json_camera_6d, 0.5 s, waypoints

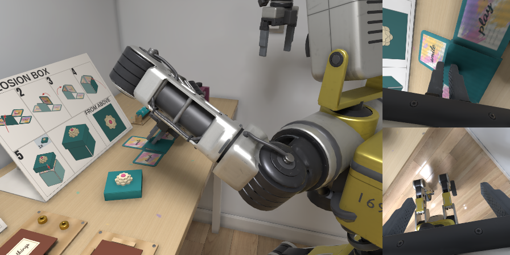R 258 -238 857, 0 90 45, 78 -28 55, 110. L -124 35 906, -59 62 51, 75 65 7, 10. Base. Camera 462, 0 -90 -45
{"right": {"position": [0.258, -0.238, 0.857], "rotation": [-0.621, -0.348, 0.702, 0.784, -0.279, 0.555], "gripper": 0.110}, "left": {"position": [-0.124, 0.035, 0.906], "rotation": [0.292, -0.430, 0.854, 0.753, 0.654, 0.072], "gripper": 0.010}, "base": [0.000, 0.000, 0.000]}

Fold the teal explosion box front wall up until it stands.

{"right": {"position": [0.257, -0.238, 0.857], "rotation": [-0.621, -0.347, 0.703, 0.784, -0.279, 0.555], "gripper": 0.110}, "left": {"position": [-0.124, 0.023, 0.899], "rotation": [0.292, -0.427, 0.856, 0.823, 0.569, 0.003], "gripper": 0.013}, "base": [0.000, 0.000, 0.000]}
